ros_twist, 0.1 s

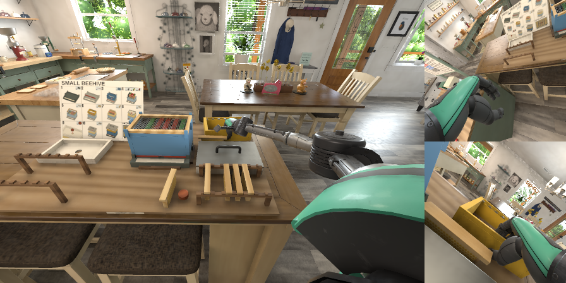R 649 -560 960, 35 -17 -92, 83 -41 38, 17, tips 15 30 124, 21 63 125, 4 60 126, -13 59 122, -28 64 109. L 367 394 1272, 0 0 -100, -100 -1 0, 25, tips 15 -26 125, 24 -67 126, 7 -67 126, -10 -40 66, -21 -39 59. Base. Head -36 32. Camera 91 -52 1417, 67 -49 -56, -58 -81 2

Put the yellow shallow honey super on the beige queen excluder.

right_twist: {linear: {x: 0.000, y: 0.000, z: 0.000}, angular: {x: 0.00, y: 0.00, z: 0.00}}
right_gripper: {position: 0.012}
right_thumb: {thumb_x: 0.000, thumb_y: -0.037, thumb_z: 0.001}
right_index: {index_x: 0.000, index_y: -0.018, index_z: 0.000}
right_middle: {middle_x: 0.000, middle_y: 0.010, middle_z: -0.007}
right_ring: {ring_x: -0.001, ring_y: 0.010, ring_z: -0.006}
right_little: {little_x: 0.000, little_y: -0.012, little_z: 0.000}
left_twist: {linear: {x: 0.000, y: 0.000, z: 0.000}, angular: {x: 0.00, y: 0.00, z: 0.00}}
left_gripper: {position: 0.025}
left_thumb: {thumb_x: 0.000, thumb_y: 0.000, thumb_z: 0.000}
left_index: {index_x: 0.000, index_y: 0.000, index_z: 0.000}
left_middle: {middle_x: 0.000, middle_y: 0.000, middle_z: 0.000}
left_ring: {ring_x: 0.000, ring_y: 0.000, ring_z: 0.000}
left_little: {little_x: 0.000, little_y: 0.000, little_z: 0.000}
cmd_vel: {linear: {x: 0.000, y: 0.000}, angular: {z: 0.00}}
head: {pan: 0.00, tilt: 0.00}
